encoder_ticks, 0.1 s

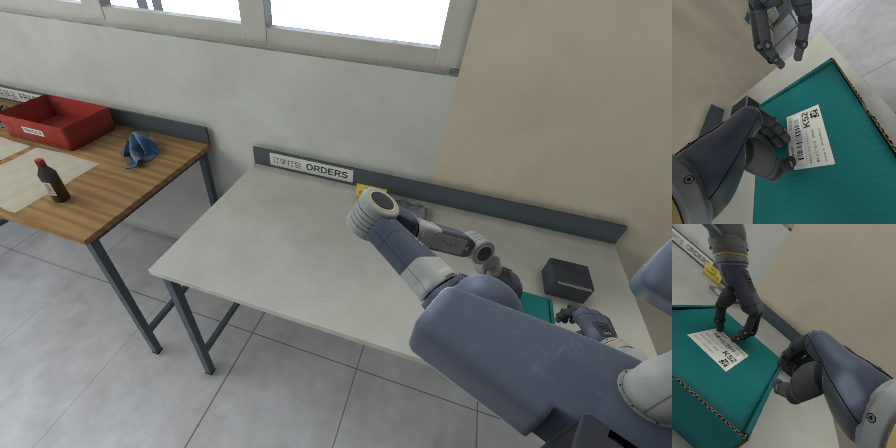R joints -20 10 -18 129 2 -73 4, 399 54 171, 36 30 -89, 71 53 46, 20, tips 15 29 124, 21 64 125, 4 64 125, -13 65 121, -28 67 109. L joints 76 103 -109 117 -69 29 150, 406 207 119, 7 -1 -100, -57 82 -5, 23, tips 14 -27 124, 20 -65 125, 4 -65 125, -13 -66 122, -27 -68 109. Torso joints 544. Base. Camera -363 179 923, 57 48 -66, 67 -74 4
1818,2160,1846,3510,2065,1216,2089,20,15,29,124,21,64,125,4,64,125,-13,65,121,-28,67,109,2908,3223,803,3378,1264,2377,3753,23,14,-27,124,20,-65,125,4,-65,125,-13,-66,122,-27,-68,109,544,0,0,2048

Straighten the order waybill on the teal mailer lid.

1819,2160,1846,3510,2066,1217,2088,20,14,30,124,21,64,125,4,65,125,-13,65,122,-28,67,109,2909,3220,795,3386,1235,2360,3789,20,16,-30,124,20,-65,125,4,-64,125,-13,-66,122,-27,-68,109,544,0,0,2048
